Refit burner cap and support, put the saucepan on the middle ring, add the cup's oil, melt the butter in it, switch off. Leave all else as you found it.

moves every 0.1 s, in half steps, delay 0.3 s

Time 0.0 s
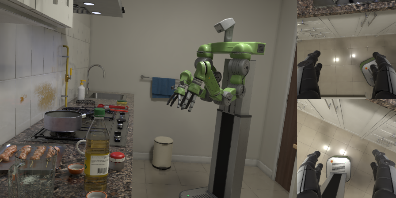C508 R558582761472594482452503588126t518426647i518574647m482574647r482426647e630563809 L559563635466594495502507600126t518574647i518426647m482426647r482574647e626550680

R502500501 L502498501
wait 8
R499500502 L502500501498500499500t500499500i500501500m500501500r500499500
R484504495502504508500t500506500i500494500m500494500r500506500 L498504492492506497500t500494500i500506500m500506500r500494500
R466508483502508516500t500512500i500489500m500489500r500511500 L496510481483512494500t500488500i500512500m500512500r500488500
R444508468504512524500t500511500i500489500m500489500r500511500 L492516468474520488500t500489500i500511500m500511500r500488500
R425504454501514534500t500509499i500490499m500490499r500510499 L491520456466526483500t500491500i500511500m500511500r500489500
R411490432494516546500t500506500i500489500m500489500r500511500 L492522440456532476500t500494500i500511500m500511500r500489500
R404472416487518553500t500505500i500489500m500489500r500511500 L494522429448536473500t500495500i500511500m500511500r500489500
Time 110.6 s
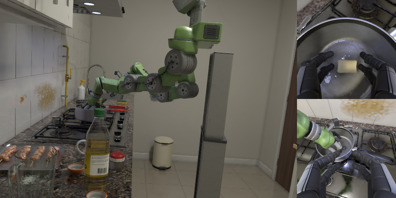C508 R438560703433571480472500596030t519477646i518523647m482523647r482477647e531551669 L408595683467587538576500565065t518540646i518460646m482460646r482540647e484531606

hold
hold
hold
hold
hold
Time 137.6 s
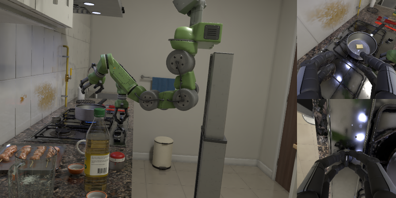C508 R460603682500600500401500486007t519490646i518513646m482512647r482488647e531561658 L418547629455567559579500561065t518540646i518460646m482460646r482540647e507546566

hold
hold
hold
hold
hold
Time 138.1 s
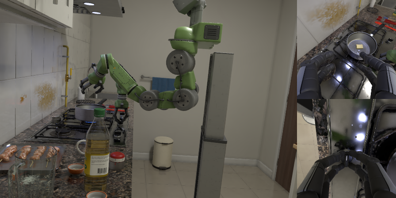C508 R460603682500600500401500486007t519490646i518513646m482512647r482488647e531561658 L418547629455567559579500561065t518540646i518460646m482460646r482540647e507546566

hold
hold
hold
hold
hold
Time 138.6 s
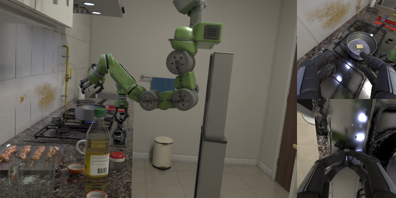C508 R460603682500600500401500486007t519490646i518513646m482512647r482488647e531561658 L418547629455567559579500561065t518540646i518460646m482460646r482540647e507546566

hold
hold
hold
hold
hold
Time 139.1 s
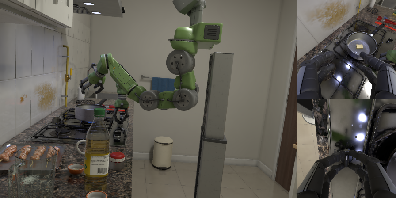C508 R460603682500600500401500486007t519490646i518513646m482512647r482488647e531561658 L418547629455567559579500561065t518540646i518460646m482460646r482540647e507546566

hold
hold
hold
hold
hold
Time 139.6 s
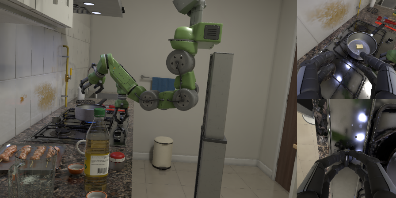C508 R460603682500600500401500486007t519490646i518513646m482512647r482488647e531561658 L418547629455567559579500561065t518540646i518460646m482460646r482540647e507546566

hold
hold
hold
hold
hold
